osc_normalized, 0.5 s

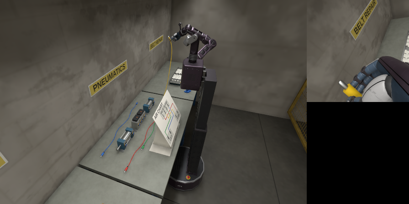R 301 -425 721, 83 35 -44, 18 -91 -39, 11, tips 12 27 104, 20 51 105, 5 50 105, -8 36 47, -18 35 43. Base. Camera 42 1296 1132, 20 -80 -56, -97 -24 0

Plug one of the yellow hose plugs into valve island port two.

[0.065, -0.012, 0.682, -0.498, -0.214, 0.132, 1.00, 0.000, 0.000, 0.000, 0.000, 0.000, 0.000, 0.000, 0.000, 0.000, 0.000, 0.000, 0.000, 0.000, 0.000, 0.000, 0.000, 0.000, 0.000]
